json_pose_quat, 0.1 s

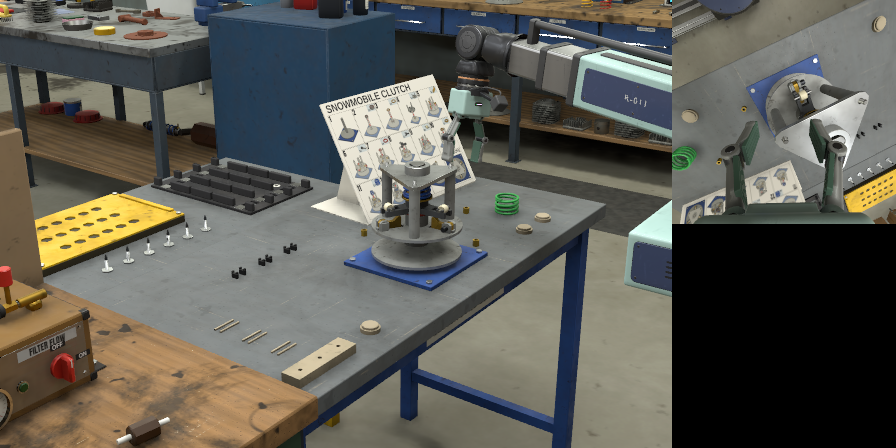R 612 -61 227, 0 22 -98, 35 91 21, 63. Base. Camera -333 1516 795, 59 -72 -36, -78 -62 -2
{"arm": {"position": [0.612, -0.061, 0.227], "rotation": [0.018, -0.179, -0.978, -0.109], "gripper": 0.063}, "base": [0.000, 0.000, 0.000]}

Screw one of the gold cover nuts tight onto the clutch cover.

{"arm": {"position": [0.603, -0.086, 0.193], "rotation": [-0.004, 0.089, -0.993, -0.074]}}
